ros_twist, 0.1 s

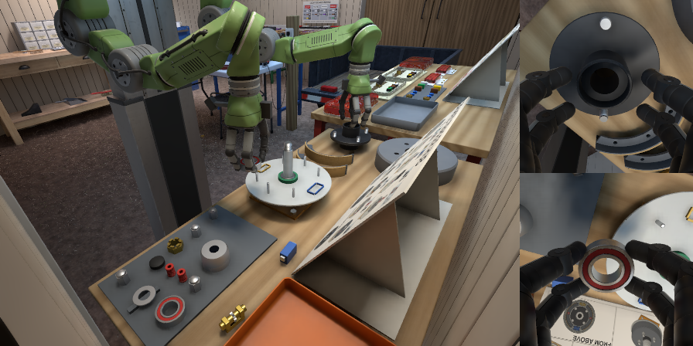R 466 -141 152, 0 -1 -100, -30 95 -1, 32, tips 19 -24 146, 18 24 146, -18 24 146, -18 -24 146. L 499 345 95, 0 0 -100, 74 -67 0, 60, tips 18 38 147, 18 -38 147, -18 -38 147, -18 38 147. Base. Camera 828 -533 450, -55 65 -53, 78 63 -5

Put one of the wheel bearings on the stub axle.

right_twist: {linear: {x: 0.039, y: 0.228, z: 0.075}, angular: {x: -0.05, y: -0.04, z: 0.12}}
right_gripper: {position: 0.017}
right_thumb: {thumb_x: 0.000, thumb_y: 0.000, thumb_z: 0.000}
right_index: {index_x: 0.000, index_y: 0.000, index_z: 0.000}
right_middle: {middle_x: 0.000, middle_y: 0.000, middle_z: 0.000}
right_ring: {ring_x: 0.000, ring_y: 0.000, ring_z: 0.000}
left_twist: {linear: {x: 0.000, y: 0.000, z: 0.000}, angular: {x: 0.00, y: 0.00, z: 0.00}}
left_gripper: {position: 0.061}
left_thumb: {thumb_x: 0.000, thumb_y: 0.000, thumb_z: 0.000}
left_index: {index_x: 0.000, index_y: 0.000, index_z: 0.000}
left_middle: {middle_x: 0.000, middle_y: 0.000, middle_z: 0.000}
left_ring: {ring_x: 0.000, ring_y: 0.000, ring_z: 0.000}
cmd_vel: {linear: {x: 0.000, y: 0.000}, angular: {z: 0.00}}
